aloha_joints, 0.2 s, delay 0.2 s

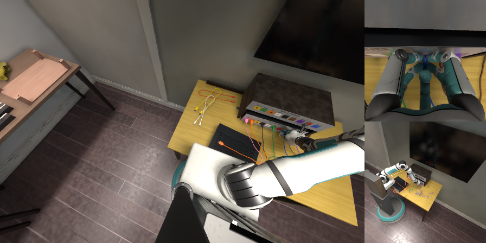R joints 49 51 106 98 29 1, 537 -368 815, 62 2 -78, -62 -60 -51, 21, tips 0 -23 146, 21 -5 146, 6 9 143, 12 -17 93, -11 -4 144. Torso joints 714. Base. Camera -4 207 1638, 39 16 -91, 37 -93 0
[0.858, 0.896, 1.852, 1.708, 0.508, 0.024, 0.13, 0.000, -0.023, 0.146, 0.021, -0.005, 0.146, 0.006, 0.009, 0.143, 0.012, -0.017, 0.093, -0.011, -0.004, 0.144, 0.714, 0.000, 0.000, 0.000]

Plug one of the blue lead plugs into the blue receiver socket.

[0.854, 0.899, 1.846, 1.706, 0.509, 0.030, 0.04, 0.000, -0.025, 0.147, 0.031, -0.016, 0.149, -0.003, -0.001, 0.135, 0.012, -0.017, 0.094, 0.002, 0.002, 0.134, 0.714, 0.000, 0.000, 0.000]
